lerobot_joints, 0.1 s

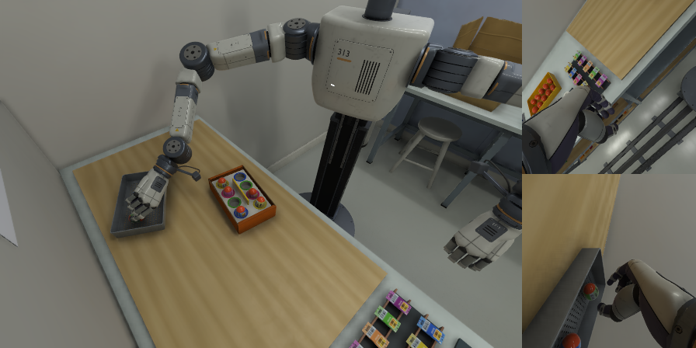R joints 73 55 -104 80 -3 -28 41, 706 -419 68, 55 -58 -60, 76 65 6, 25, tips 15 19 124, 15 74 125, 6 44 74, -10 40 66, -21 39 60. L joints 103 92 -115 120 84 -62 -2, 391 399 138, -27 16 -95, -82 48 31, 18, tips 15 -30 124, 21 -63 126, 4 -63 125, -13 -64 122, -28 -66 109. Torso joints 738. Base. Camera 897 130 688, -61 -35 -71, -52 86 2
{"right_j1.pos": 72.9, "right_j2.pos": 55.0, "right_j3.pos": -104.2, "right_j4.pos": 79.7, "right_j5.pos": -3.4, "right_j6.pos": -28.3, "right_j7.pos": 40.6, "right_grip.pos": 26, "right_thumb_x.pos": 14.7, "right_thumb_y.pos": 19.0, "right_thumb_z.pos": 124.3, "right_index_x.pos": 15.0, "right_index_y.pos": 74.4, "right_index_z.pos": 125.3, "right_middle_x.pos": 6.3, "right_middle_y.pos": 43.5, "right_middle_z.pos": 74.1, "right_ring_x.pos": -9.6, "right_ring_y.pos": 40.0, "right_ring_z.pos": 66.0, "right_little_x.pos": -21.0, "right_little_y.pos": 39.3, "right_little_z.pos": 59.6, "left_j1.pos": 103.5, "left_j2.pos": 91.6, "left_j3.pos": -114.8, "left_j4.pos": 119.8, "left_j5.pos": 84.4, "left_j6.pos": -61.7, "left_j7.pos": -1.6, "left_grip.pos": 19, "left_thumb_x.pos": 14.9, "left_thumb_y.pos": -30.2, "left_thumb_z.pos": 124.1, "left_index_x.pos": 20.8, "left_index_y.pos": -63.5, "left_index_z.pos": 125.5, "left_middle_x.pos": 4.0, "left_middle_y.pos": -63.0, "left_middle_z.pos": 125.0, "left_ring_x.pos": -12.7, "left_ring_y.pos": -64.3, "left_ring_z.pos": 121.8, "left_little_x.pos": -27.7, "left_little_y.pos": -65.7, "left_little_z.pos": 109.4, "t1.pos": 737.7, "forward.pos": 0.0, "left.pos": 0.0, "turn_left.pos": 0.0}

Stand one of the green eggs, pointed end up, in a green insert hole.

{"right_j1.pos": 64.4, "right_j2.pos": 54.5, "right_j3.pos": -96.2, "right_j4.pos": 76.1, "right_j5.pos": -16.4, "right_j6.pos": -24.7, "right_j7.pos": 50.1, "right_grip.pos": 26, "right_thumb_x.pos": 14.8, "right_thumb_y.pos": 18.8, "right_thumb_z.pos": 124.3, "right_index_x.pos": 14.9, "right_index_y.pos": 74.3, "right_index_z.pos": 125.3, "right_middle_x.pos": 6.3, "right_middle_y.pos": 43.8, "right_middle_z.pos": 73.8, "right_ring_x.pos": -9.6, "right_ring_y.pos": 40.0, "right_ring_z.pos": 65.4, "right_little_x.pos": -20.8, "right_little_y.pos": 39.4, "right_little_z.pos": 59.7, "left_j1.pos": 103.5, "left_j2.pos": 91.7, "left_j3.pos": -114.8, "left_j4.pos": 119.8, "left_j5.pos": 84.4, "left_j6.pos": -61.7, "left_j7.pos": -1.7, "left_grip.pos": 19, "left_thumb_x.pos": 14.9, "left_thumb_y.pos": -30.3, "left_thumb_z.pos": 124.1, "left_index_x.pos": 20.9, "left_index_y.pos": -63.4, "left_index_z.pos": 125.5, "left_middle_x.pos": 4.0, "left_middle_y.pos": -62.5, "left_middle_z.pos": 124.6, "left_ring_x.pos": -12.8, "left_ring_y.pos": -63.9, "left_ring_z.pos": 121.5, "left_little_x.pos": -27.7, "left_little_y.pos": -65.7, "left_little_z.pos": 109.4, "t1.pos": 737.8, "forward.pos": 0.1, "left.pos": 0.1, "turn_left.pos": 0.0}
